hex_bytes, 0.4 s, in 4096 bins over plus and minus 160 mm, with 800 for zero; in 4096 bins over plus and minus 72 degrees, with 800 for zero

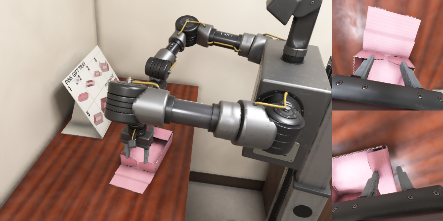R -11 772 1053, 0 100 0, 32 0 95, 43. L -69 768 855, 0 100 0, -94 -1 33, 63. Base. Camera 830, 3 54 84, 100 -6 0

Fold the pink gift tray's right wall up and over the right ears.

7FE7CE953802800800BA080080080080080080069C800800800
